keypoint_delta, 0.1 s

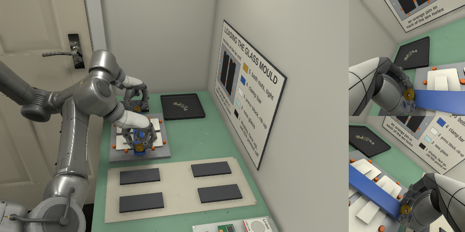R -99 566 626, 0 100 0, 98 0 21, 19, tips 16 32 134, 26 64 134, 9 70 135, -11 46 60. L -130 564 840, 1 100 0, -74 0 -68, 26, tips 15 -28 134, 25 -71 135, 6 -69 134, -11 -44 67. Base. Camera 611, 1 58 81, 100 -2 0

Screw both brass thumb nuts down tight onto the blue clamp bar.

R502500498515500502486500496t503533486i497489496m498481491r500499501 L501500500495500498503500506t500501501i501497501m500495501r500501504 B500500500
